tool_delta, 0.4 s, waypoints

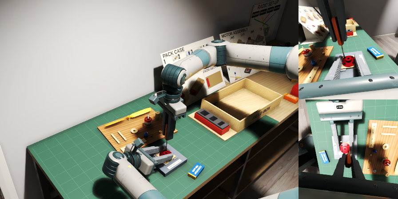R 105 712 828, 1 100 0, -50 1 87, 20. L 99 787 802, 70 37 61, 66 0 -75, 45. Base. Camera 835, 3 56 83, 100 -5 0

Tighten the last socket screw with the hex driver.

R501500502500501619480 L499500500500499500500 B500500500
